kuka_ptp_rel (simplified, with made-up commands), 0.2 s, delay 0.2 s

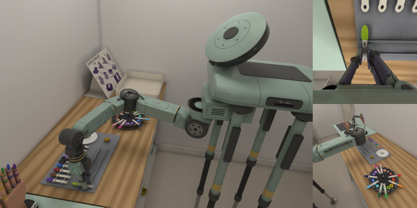R joints 16 98 -92 87 -74 90 72, 695 268 31, -14 1 -99, -3 -100 0, 12. Torso joints 619. Base. Camera 358 928 853, 7 -86 -50, -99 -12 7

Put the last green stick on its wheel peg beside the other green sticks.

PTP_REL {A1 5.01, A2 2.26, A3 2.33, A4 3.34, A5 2.57, A6 1.21, A7 3.41}
GRIP(9.6)
